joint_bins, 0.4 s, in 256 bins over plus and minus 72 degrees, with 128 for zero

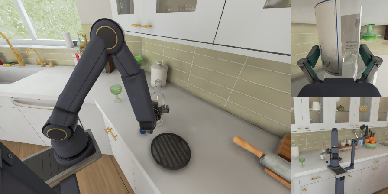R joints 26 32 -7 135 -73 -69 14, 526 -20 112, 75 57 -34, -61 79 0, 96. Camera 164 -389 512, 50 66 -56, 80 -61 0

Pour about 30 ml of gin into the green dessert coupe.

128 128 128 128 128 128 128 135
